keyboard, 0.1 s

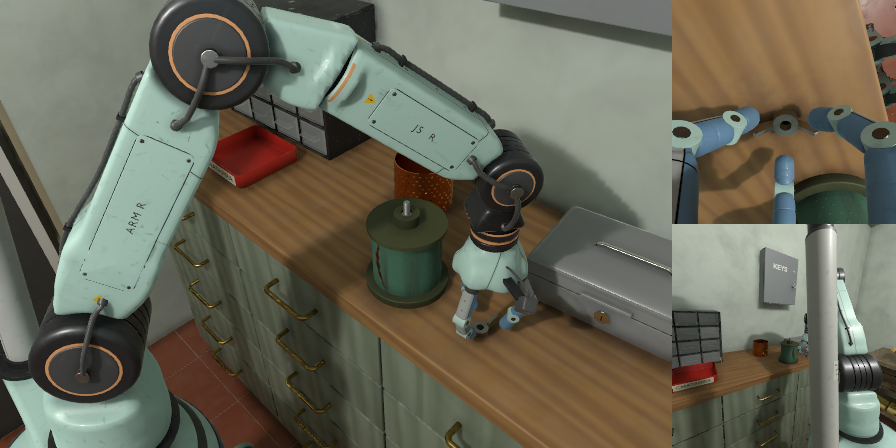R 161 605 534, -1 100 0, -97 -1 26, 46, tips 0 -31 147, 26 16 147, -27 16 147. Base. Camera 638, -5 62 79, 100 8 0

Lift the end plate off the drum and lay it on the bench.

> r20 z6 index -1 -1 0
